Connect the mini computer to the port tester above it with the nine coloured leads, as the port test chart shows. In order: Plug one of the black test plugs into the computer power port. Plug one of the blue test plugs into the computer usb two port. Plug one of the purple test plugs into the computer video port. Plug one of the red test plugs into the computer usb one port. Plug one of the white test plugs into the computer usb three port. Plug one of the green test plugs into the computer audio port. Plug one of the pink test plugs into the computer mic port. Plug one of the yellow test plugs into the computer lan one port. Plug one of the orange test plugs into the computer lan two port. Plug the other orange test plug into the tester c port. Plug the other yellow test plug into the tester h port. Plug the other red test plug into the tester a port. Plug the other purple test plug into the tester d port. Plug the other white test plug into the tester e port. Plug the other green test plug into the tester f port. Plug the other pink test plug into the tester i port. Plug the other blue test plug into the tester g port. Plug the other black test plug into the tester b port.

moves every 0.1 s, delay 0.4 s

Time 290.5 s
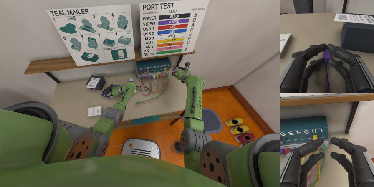C559 R575634387493547588600501508013t518486646i518515646m482515646r482486646e557607258 L424675360406534501501500600000t518506647i518492647m482487648r482510647e464625290

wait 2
L499490498
L499478498
Re500501501 L499473500e499490496
L499477498
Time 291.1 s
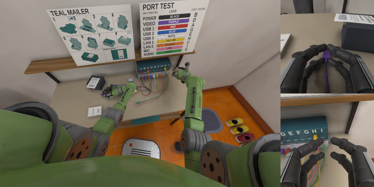C559 R575634387493547588600500508013t518486646i518515646m482515646r482486646e557607258 L424675360406534501501500600000t518505646i518492646m482487647r482510647e464625290

L500486499
L500495499t500498499
hold
hold
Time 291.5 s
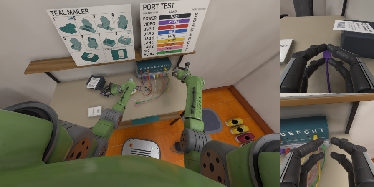C559 R575634386493547588600500508013t518486646i518515646m482515646r482486646e558607257 L424669360406535501501500600000t518505646i518492646m482488647r482510648e464623287

L510492501500503500500i500503499
L521483503500507500500
L531475505500511500500
L538471507500514500500
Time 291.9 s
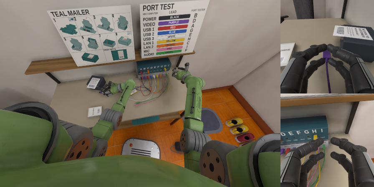C559 R575635387493547588600500508013t518486646i518515646m482515646r482486646e558608257 L424665360406534501501500600000t518505646i518492646m482488647r482510648e464623287

L541470509500515500500
L543471509500516501500
L544474509501517501500
L545476509500517500500
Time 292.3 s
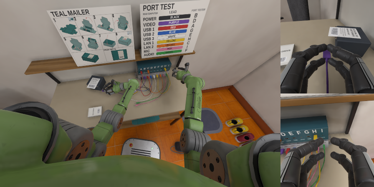C559 R575635386493547588600500508013t518486646i518515646m482515646r482486646e558608257 L432659361407535511511500599000t518505646i518492646m482488647r482510648e466622283

L546478510500517500500
L547480510500518500500
L548483510500518500500
L548487511500518500500t500497499i500504498
